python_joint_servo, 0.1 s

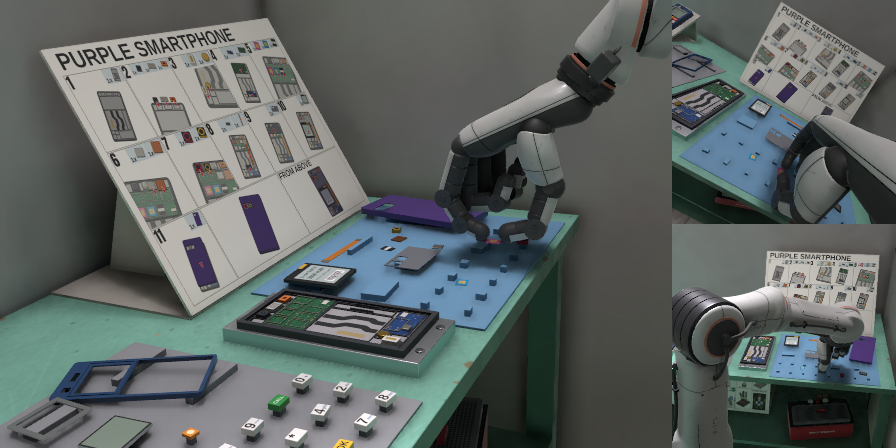R joints 35 1 116 30 48 -73, 550 -193 791, 3 13 -99, 100 0 3, 0, tips 24 51 154, 26 82 157, 9 62 100, -14 58 89, -30 56 81. Torso joints 254. Base. Camera 281 654 1098, 47 -83 -30, -88 -47 -5
arm.servo_j([0.615, 0.019, 2.028, 0.526, 0.833, -1.271])
arm.gripper.move(0.000)
arm.move_thumb(0.024, 0.051, 0.154)
arm.move_index(0.026, 0.082, 0.157)
arm.move_middle(0.009, 0.062, 0.100)
arm.move_ring(-0.014, 0.058, 0.089)
arm.move_little(-0.030, 0.056, 0.081)
torso.move(0.254)
base.move(0.000, 0.000, 0.000)

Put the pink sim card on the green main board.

arm.servo_j([0.519, -0.019, 2.020, 0.457, 0.798, -1.093])
arm.gripper.move(0.001)
arm.move_thumb(0.024, 0.052, 0.154)
arm.move_index(0.026, 0.081, 0.156)
arm.move_middle(0.009, 0.062, 0.102)
arm.move_little(-0.029, 0.056, 0.080)
